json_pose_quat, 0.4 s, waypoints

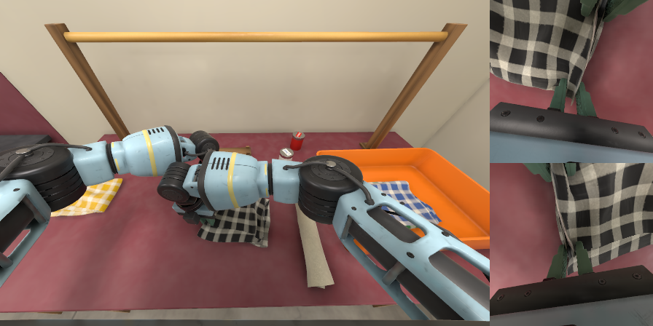R 435 119 815, 3 -16 -99, -19 -97 15, 17. L 542 88 816, -10 -15 -98, 21 96 -17, 17. Base. Head 0 45. Camera 195 1 1314, 71 0 -70, 0 -100 0
{"right": {"position": [0.435, 0.119, 0.815], "rotation": [0.080, 0.992, -0.096, 0.024], "gripper": 0.017}, "left": {"position": [0.542, 0.088, 0.816], "rotation": [0.043, -0.107, -0.990, 0.079], "gripper": 0.017}, "base": [0.000, 0.000, 0.000], "head": [0.001, 0.782]}

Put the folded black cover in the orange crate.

{"right": {"position": [0.434, 0.112, 0.814], "rotation": [0.091, 0.991, -0.095, 0.023], "gripper": 0.005}, "left": {"position": [0.540, 0.082, 0.815], "rotation": [0.044, -0.107, -0.989, 0.090], "gripper": 0.005}}
